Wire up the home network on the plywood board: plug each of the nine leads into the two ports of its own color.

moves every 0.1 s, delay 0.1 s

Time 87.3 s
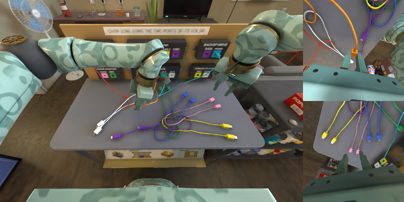C551 R572575327514598515427500569034e620506274 L488588317471595490507491401016e433529310 E500551

L521473520505535494500
L519474523506535495500
L518477526507535497500e506485497
L517479529507536499500
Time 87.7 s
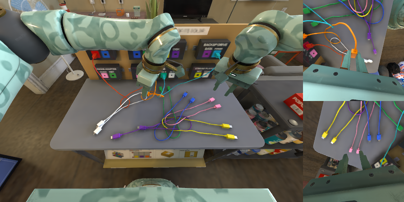C551 R572575327514598515427500569034e620506274 L497576326480598509455500411016e436518308 E500551

L515483531508535501500
L514485533510535503500
L512488535511535505500
L510491538511535506500
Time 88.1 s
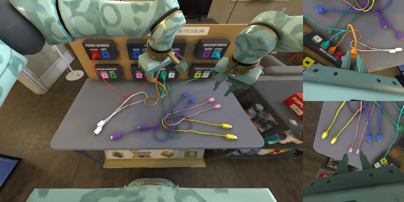C551 R572576327514598515427500569034e620506274 L505568341491594532412508453016e439512307 E500551

L508494542511533507500
L506497544511528508500
L504500543508518506500e507511503
L502502539504508503500
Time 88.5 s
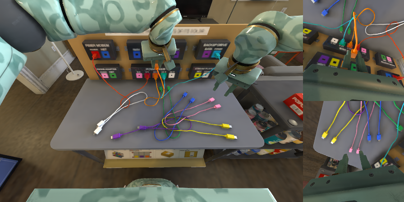C551 R572575327514598515427500569034e620506274 L508566357499588547400502493016e441513307 E500551

L501503530
L500502519
L499502509
L499501504
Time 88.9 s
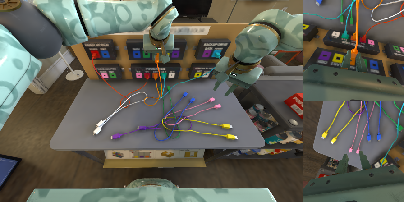C551 R572575327514598515427500569034e620506274 L509567371500587550400500501016e446517308 E500551

hold
L500500500
hold
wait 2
L500501507500501500500
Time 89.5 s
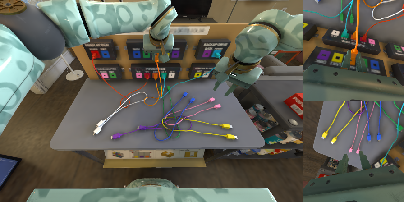C551 R572575327514598515427500569034e620506274 L509567372500587550400500500016e446517308 E500551

L500502515501501500500
L500501517
L500500515
L500499514
